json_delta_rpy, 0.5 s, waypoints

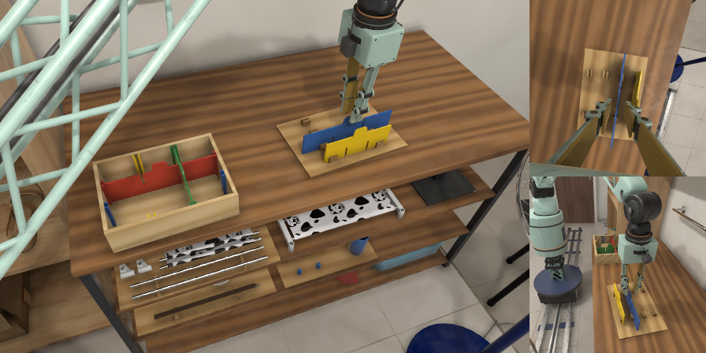R 541 -834 120, 0 0 -100, -100 -8 0, 32. Camera -143 -349 784, 61 -23 -76, -33 -94 2

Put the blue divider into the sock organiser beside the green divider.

{"arm": {"position": {"x": 0.9, "y": 0.3, "z": -26.6}, "rotation": {"roll": -0.1, "pitch": 0.0, "yaw": 0.0}}}
